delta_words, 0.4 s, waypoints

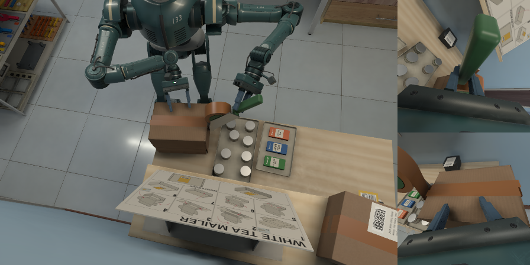R -151 1015 515, 15 54 -83, -98 0 -18, 70. L 90 906 447, -40 41 -82, -71 -70 0, 22. Base. Camera 1228, -6 93 36, 100 7 0

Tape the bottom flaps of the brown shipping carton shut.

R left 1 down 9 near 1 tipaway 1 tipleft 1 L left 24 up 14 cw 1 tipright 4 close 22 B500500500
